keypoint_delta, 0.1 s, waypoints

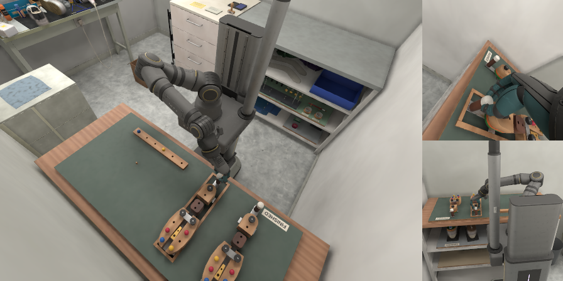R 80 686 320, -1 100 -1, 62 -1 -78, 17, tips 13 23 105, 18 53 105, 3 52 106. Base. Camera 773, 5 82 57, 100 -7 0

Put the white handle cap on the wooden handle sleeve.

R500503499510501491492501513t500507499i500496499m500496498 B499499500
